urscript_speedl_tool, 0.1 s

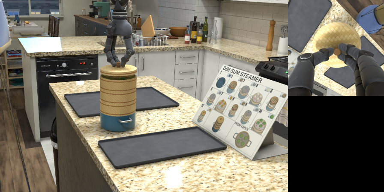R -96 291 1440, 1 100 -1, -87 1 50, 10, tips 0 -17 176, 15 16 178, -15 15 178. Base. Camera 583, 1 29 96, 100 -3 0

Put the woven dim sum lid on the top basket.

speedl(in_tool([0.001, 0.001, 0.018, 0.00, 0.00, 0.00]), a=5)
rq_move(255)
set_thumb([0.000, 0.000, 0.000])
set_index([0.000, 0.000, 0.000])
set_middle([0.000, 0.000, 0.000])
set_base([0.000, 0.000, 0.00])
